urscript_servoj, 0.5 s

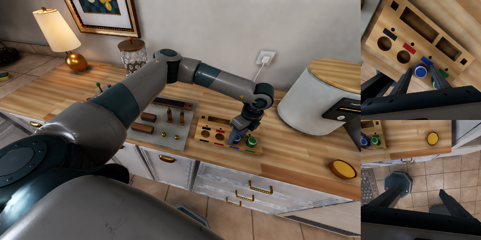R joints 157 78 -129 129 -64 103 -130, 370 -426 1226, 0 0 -100, 0 -100 0, 128. L joints 86 14 -96 100 -96 84 -33, 547 -24 962, 0 0 -100, 86 -50 0, 62. Torso joints 783. Base. Head 30 50. Camera 122 36 1504, 56 32 -77, 50 -87 0
servoj([2.7390, 1.3588, -2.2544, 2.2554, -1.1092, 1.7981, -2.2716]) # right
rq_move(0) # right
servoj([1.4948, 0.2398, -1.6775, 1.7463, -1.6680, 1.4612, -0.5822]) # left
rq_move(132) # left
set_torso([0.783])
set_base([0.000, 0.000, 0.0000])
set_head([0.5228, 0.8702])

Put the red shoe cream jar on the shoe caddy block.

servoj([2.7400, 1.3592, -2.2539, 2.2559, -1.1086, 1.7989, -2.2710]) # right
servoj([1.5226, 0.2461, -1.6583, 1.7602, -1.6390, 1.4824, -0.5789]) # left
set_base([0.000, 0.000, -0.0004])
